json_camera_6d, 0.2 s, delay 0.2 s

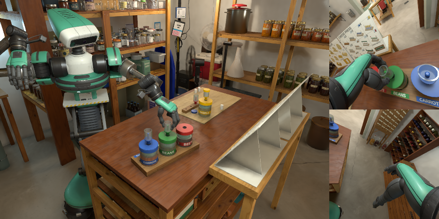R -608 -122 970, -1 89 45, 31 43 -85, 96, tips 15 -12 123, 21 106 124, 4 106 125, -13 107 122, -28 104 102. L 15 74 1002, 1 91 40, -94 -13 32, 24, tips 15 -28 124, 26 -70 126, 6 -65 124, -10 -43 56, -22 -42 51. Base. Camera 686, 0 -89 -45
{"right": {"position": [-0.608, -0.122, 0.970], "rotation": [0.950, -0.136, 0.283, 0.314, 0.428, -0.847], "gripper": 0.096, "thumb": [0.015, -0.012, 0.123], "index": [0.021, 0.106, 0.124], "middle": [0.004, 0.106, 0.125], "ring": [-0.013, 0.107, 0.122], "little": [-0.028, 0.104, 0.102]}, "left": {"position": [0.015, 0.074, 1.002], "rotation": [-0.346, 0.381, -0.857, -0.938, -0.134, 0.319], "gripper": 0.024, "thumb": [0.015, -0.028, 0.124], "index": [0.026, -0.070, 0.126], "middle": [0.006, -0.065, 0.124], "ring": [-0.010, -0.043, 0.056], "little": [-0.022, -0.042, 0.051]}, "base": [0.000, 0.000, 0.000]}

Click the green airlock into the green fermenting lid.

{"right": {"position": [-0.607, -0.122, 0.969], "rotation": [0.949, -0.136, 0.283, 0.314, 0.428, -0.847], "gripper": 0.096, "thumb": [0.015, -0.012, 0.123], "index": [0.021, 0.106, 0.124], "middle": [0.004, 0.106, 0.125], "ring": [-0.013, 0.107, 0.122], "little": [-0.028, 0.104, 0.102]}, "left": {"position": [0.012, 0.070, 1.001], "rotation": [-0.354, 0.384, -0.853, -0.935, -0.144, 0.323], "gripper": 0.009, "thumb": [0.021, -0.067, 0.105], "index": [0.021, -0.047, 0.118], "middle": [0.005, -0.047, 0.116], "ring": [-0.010, -0.044, 0.056], "little": [-0.021, -0.041, 0.051]}, "base": [0.000, 0.000, 0.000]}
